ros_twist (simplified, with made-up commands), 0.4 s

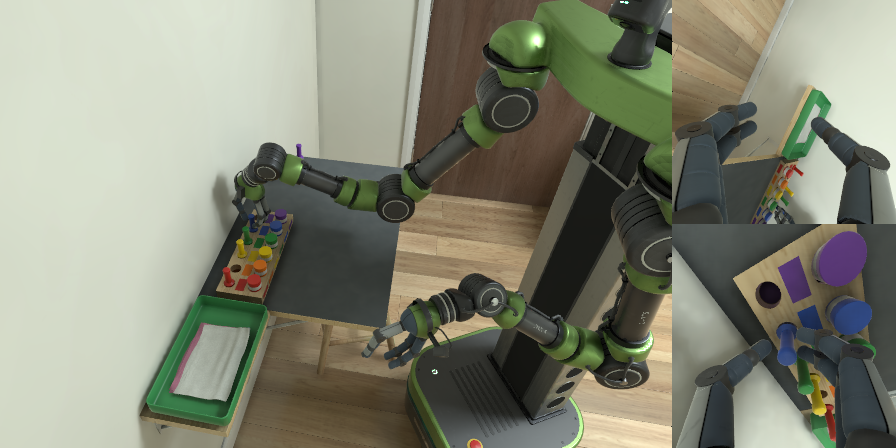R 653 -478 67, 9 3 -100, -64 77 -3, 28, tips 0 -23 146, 12 22 146, -12 22 147. L 499 110 162, 71 0 -71, 71 0 71, 60, tips 0 39 145, 12 -38 146, -12 -38 147. Base. Camera 764 595 1045, -24 -68 -69, -95 33 0

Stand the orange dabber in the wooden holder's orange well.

right_twist: {linear: {x: 0.000, y: -0.001, z: 0.037}, angular: {x: 0.00, y: 0.00, z: 0.00}}
right_gripper: {position: 0.028}
right_thumb: {thumb_x: 0.000, thumb_y: 0.000, thumb_z: 0.000}
right_index: {index_x: 0.000, index_y: 0.000, index_z: 0.000}
right_middle: {middle_x: 0.000, middle_y: 0.000, middle_z: 0.000}
left_twist: {linear: {x: 0.000, y: 0.000, z: 0.000}, angular: {x: 0.00, y: 0.00, z: 0.00}}
left_gripper: {position: 0.060}
left_thumb: {thumb_x: 0.000, thumb_y: 0.000, thumb_z: 0.000}
left_index: {index_x: 0.000, index_y: 0.000, index_z: 0.000}
left_middle: {middle_x: 0.000, middle_y: 0.000, middle_z: 0.000}
cmd_vel: {linear: {x: 0.000, y: 0.000}, angular: {z: 0.000}}
